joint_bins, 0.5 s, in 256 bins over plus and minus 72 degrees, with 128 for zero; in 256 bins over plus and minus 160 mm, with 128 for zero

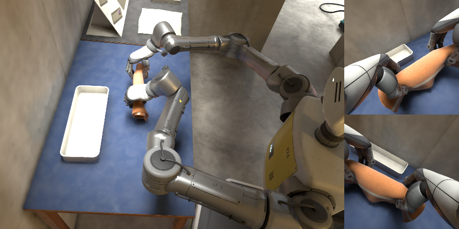R joints 49 62 -36 99 75 -65 24, 713 -307 88, -7 20 -98, 94 35 0, 20, tips 15 32 134, 25 70 135, 7 67 135, -11 63 132. L joints 90 17 -83 91 50 -81 115, 671 -172 88, 5 -21 -98, -98 -22 0, 20, tips 15 -29 134, 25 -67 135, 7 -64 135, -11 -60 132. Torso joints 602. Base. Camera 441 502 980, 7 -59 -80, -96 -25 10

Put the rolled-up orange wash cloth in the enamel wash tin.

132 129 130 128 131 123 129 45 128 128 128 128 128 128 128 128 128 128 128 128 132 130 132 129 133 125 126 42 128 128 128 128 128 128 128 128 128 128 129 128 128 128 128 128
